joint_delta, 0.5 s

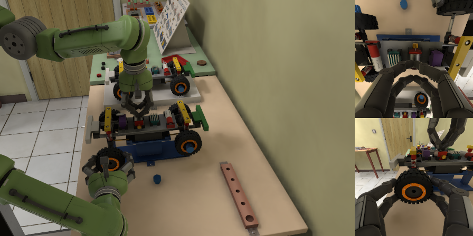R joints 20 -25 47 42 114 -127 15, 348 -51 91, 0 97 -23, 100 0 1, 68, tips 19 -42 147, 18 42 147, -18 40 147, -18 -40 147. L joints -22 -25 78 49 42 -135 69, 440 90 167, 0 15 -99, -100 1 1, 0, tips 18 6 146, 18 -7 147, -18 -6 147, -18 5 147. Torso joints 820. Base. Camera 431 -670 670, 14 80 -58, 99 -17 0

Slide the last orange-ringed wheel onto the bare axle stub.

R494499500502499507500485t499515498i500478497m500480497r500521497 L497507482497485514497500t501493498i500510496m500509496r500491496 T499 B500500500
